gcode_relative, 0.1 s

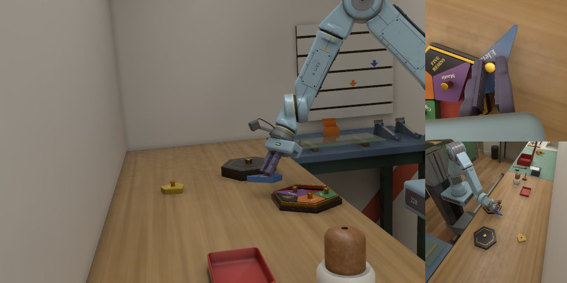R 562 -140 76, 56 29 -78, 46 -89 0, 12. Camera 827 1020 404, -10 -97 -20, -99 12 -7

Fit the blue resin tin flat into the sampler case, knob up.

G91 G1 X-10.0 Y3.3 Z-0.3 A0.0 B-0.1 C4.4 S0.4
